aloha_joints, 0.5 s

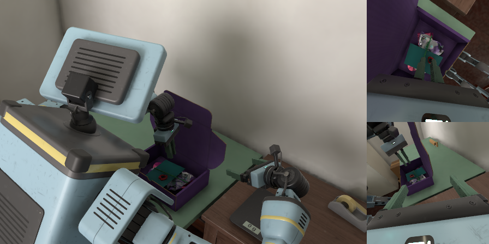R joints 66 60 -20 97 -57 73 -54, 526 -288 220, 21 89 -39, 97 -25 -4, 107. L joints 119 17 -83 103 -94 87 12, 470 -19 158, 10 -17 -98, -96 -28 -5, 14. Torso joints 374. Base. Camera -308 -692 1000, 65 52 -56, 65 -76 5
[2.075, 0.290, -1.449, 1.791, -1.646, 1.513, 0.207, 0.13, 1.150, 1.050, -0.355, 1.697, -0.992, 1.268, -0.946, 0.98, 0.374, 0.000, 0.000, 0.000]

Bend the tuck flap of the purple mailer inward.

[2.080, 0.506, -1.267, 2.000, -1.693, 1.360, 0.335, 0.08, 1.311, 0.708, -0.392, 1.388, -0.902, 1.350, -1.140, 0.98, 0.374, 0.000, 0.000, 0.000]
